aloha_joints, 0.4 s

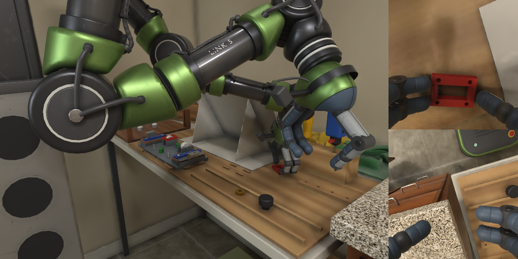R joints 16 -25 140 -41 -105 -109, 266 -346 193, 2 0 -100, 19 98 0, 47, tips 0 -32 129, 12 31 130, -12 32 130. L joints -44 33 41 -41 -89 -67, 518 -91 17, 2 5 -100, 45 89 5, 47, tips 0 33 129, 12 -31 131, -12 -31 131. Torso joints 739. Base. Camera -107 -554 366, 54 80 -28, 82 -57 -5
[-0.767, 0.575, 0.718, -0.711, -1.559, -1.168, 0.37, 0.000, 0.033, 0.129, 0.012, -0.031, 0.131, -0.012, -0.031, 0.131, 0.273, -0.440, 2.448, -0.723, -1.835, -1.904, 0.37, 0.000, -0.032, 0.129, 0.012, 0.031, 0.130, -0.012, 0.032, 0.130, 0.739, 0.000, 0.000, 0.000]

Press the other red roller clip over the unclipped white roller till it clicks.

[-0.768, 0.577, 0.715, -0.712, -1.559, -1.166, 0.28, 0.000, 0.028, 0.129, 0.012, -0.024, 0.131, -0.012, -0.024, 0.131, 0.273, -0.439, 2.448, -0.723, -1.835, -1.905, 0.37, 0.000, -0.032, 0.129, 0.012, 0.031, 0.130, -0.012, 0.032, 0.130, 0.739, 0.000, 0.000, 0.000]
